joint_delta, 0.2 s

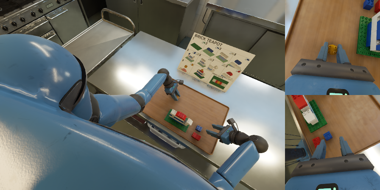R joints 16 3 96 38 -96 98, 485 -189 931, 19 59 -79, 95 -31 0, 46. L joints 1 27 53 40 -81 85, 594 87 881, 4 -63 -78, -100 -5 0, 30. Torso joints 787. Base. Camera 85 38 1696, 41 28 -87, 57 -82 0

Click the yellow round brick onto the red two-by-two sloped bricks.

R500499501500500500500 L493462617495443555470 B500500500
